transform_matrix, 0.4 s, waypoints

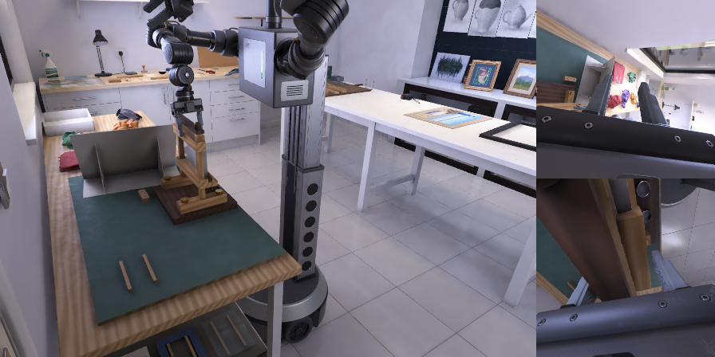R 415 41 307, -5 21 -98, -100 -9 3, 70. L 551 282 716, 60 -62 -51, 1 -63 78, 38. Base. Camera 712 1338 736, -39 -81 -43, -90 43 1
right matrix: 0.086 -0.995 -0.045 0.415 -0.974 -0.093 0.207 0.041 -0.210 0.027 -0.977 0.307; gripper: 0.070
left matrix: 0.801 0.009 0.598 0.551 0.470 -0.627 -0.621 0.282 0.370 0.779 -0.507 0.716; gripper: 0.038
base: 0.000 0.000 0.000

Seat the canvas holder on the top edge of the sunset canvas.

right matrix: 0.107 -0.994 -0.031 0.417 -0.971 -0.111 0.213 0.036 -0.215 0.008 -0.977 0.379
left matrix: 0.801 0.009 0.598 0.551 0.470 -0.628 -0.620 0.282 0.370 0.778 -0.507 0.716
